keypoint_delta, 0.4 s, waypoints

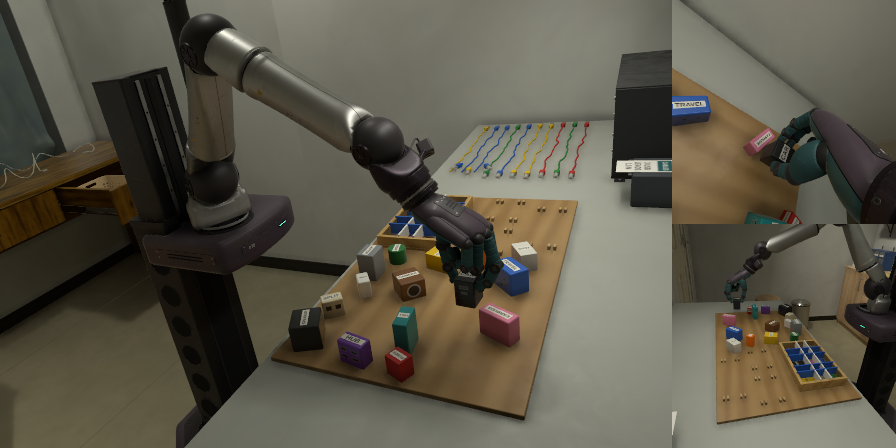R 131 398 652, 0 100 0, 85 0 -52, 27, tips 15 26 125, 21 69 126, 3 68 126, -10 40 66, -21 39 60. Base. Camera 1300, -7 40 92, 99 17 0

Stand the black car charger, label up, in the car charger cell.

R480500663524500502472500494t500509499i500496499m500494498r500500500l500500500 B500500500
